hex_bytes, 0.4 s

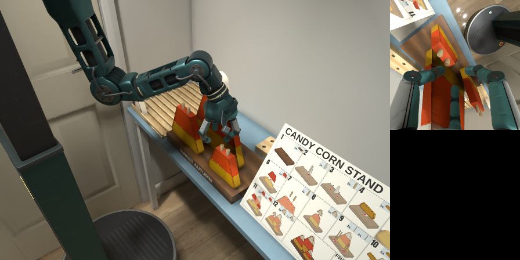R 56 577 687, -5 99 15, -91 -11 40, 46, tips 0 -31 153, 27 16 152, -27 16 152. Base. Camera 780, -1 63 78, 100 2 0

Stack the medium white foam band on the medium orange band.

6CFC847D87D585481BACE8007F17FF800800800800800800800800800
